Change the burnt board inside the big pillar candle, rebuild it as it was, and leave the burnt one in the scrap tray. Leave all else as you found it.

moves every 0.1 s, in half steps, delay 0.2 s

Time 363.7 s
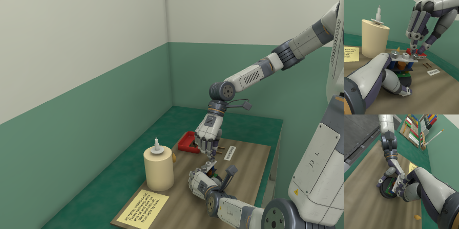C525 R527643468500600501457500410001t515535625i516559626m506544574r490540566l478539560e602574528 L526666464537550578583520448085t515504624i521405625m505402625r487396621l472393600e551606348

R499500498500376500500e398486450
R499498498500376500500
R498500501500376500500
R500500500502376499500e406472433
R500500500502376499500
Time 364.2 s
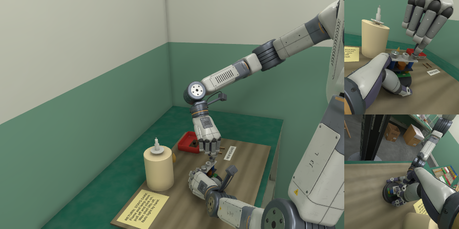C525 R527643467499600499552500415001t515535625i516559626m506544574r490540566l478539560e579571516 L526666464537550578583520448085t515504624i521405625m505402625r487397621l472393600e551606348

R498502501502390499500
R498512501502432499500
R499518503503486501500e487500484
R501516502502550499500e521510517
R501514502500596500500e552526543
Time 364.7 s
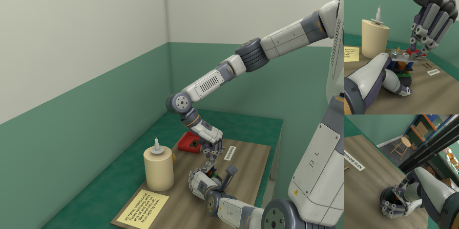C525 R527644467500600499598499479001t515535625i516558626m506544574r490540566l478539560e566567505 L526666464537550578583520448085t515504624i521405625m505402625r487397621l472393600e551606348

R499512503500620500500
R499512503501624502500i500503501
R499512503501626502500
R499512503500628500500e604520563
R501512504500626500500i499504501e601512556
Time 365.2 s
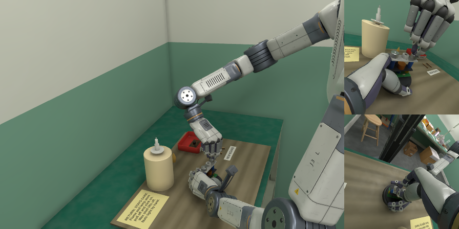C525 R527644467500600500552500415000t515535625i516556625m506544574r490540566l478539560e583573518 L526666464537550578583520448085t515504624i521405625m505402625r487396621l472393600e551606348

R501512504500622500500i498505501e596506547
R501512504500608500500e577500538
R501512502500598500500i499506502e561498527
R501512502500590500500
R503512501498588501500t501501499i499507502
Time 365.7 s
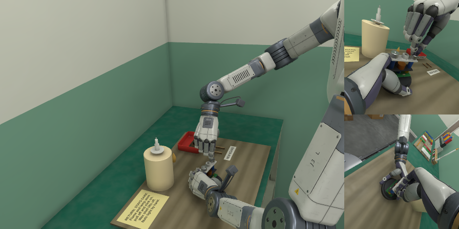C525 R527644467500600500458500409000t515535625i516556624m506544574r490540566l478539560e603573529 L526666464537550578583520448085t515504624i521405625m505402625r487396621l472393600e551606348

R503512501498588501500
R502512499500592500500i498508502
R502512499500604500500
R500512500500616500500i498509502
R499510503500624500500
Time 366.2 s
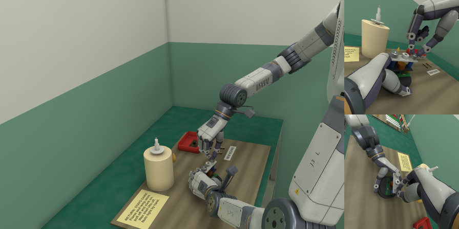C525 R527644467500600500408500461000t515535624i516556625m506544574r490540566l478539560e616585524 L526665464537550578583520448085t515504624i521405625m505402625r487397621l472393600e551606348

R499510503500626500500i498510503e502590379
R498508501500626500500t501500501e482576371 Lt501498500m499503500
R497506499500626500500i501496499e466564364
R497506499502626499500i501493498
R500502500503606501500t504500501
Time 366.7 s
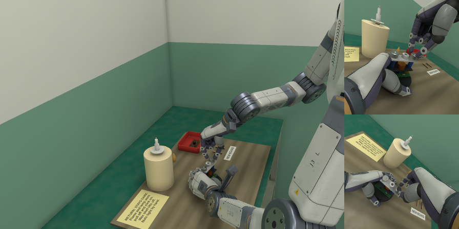C525 R527645468500600499419500558004t513536624i514566628m506544574r490540566l478539560e616605496 L526665464537550578583520448085t515504624i521405625m504402625r487397621l472393600e551606348

R500494500503562501500i500497499
R500488500i500497499
R499490503t503499500
Rt499499500i500499500
hold
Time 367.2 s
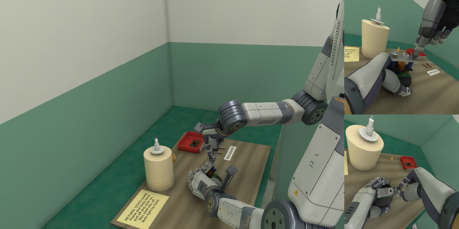C525 R527643467500600500464500593001t517535625i516559625m506544574r490540566l478539560e610609480 L526666464537550578583520448085t515504624i521405625m504402625r487397621l472393600e551606348

R500500500500502500500t498500500
hold
R500500500500496500500e499496510
R498500501500458500500e518490550
R498500501500414500500
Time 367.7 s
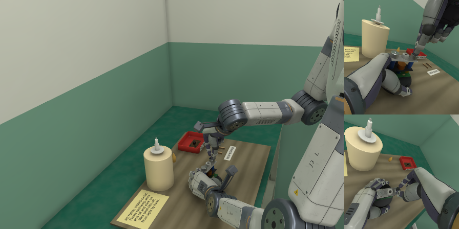C525 R527643467500600500465500594001t515535625i516558625m506544574r490540566l478539560e610608481 L526666464537550578583520448085t516504624i521405625m504402625r487397621l472393600e551606348

R501502502500386500500e549464626
R501500502500378500500
R501500502500374500500
R500498500498376501500e515418624
R502498499498378501500
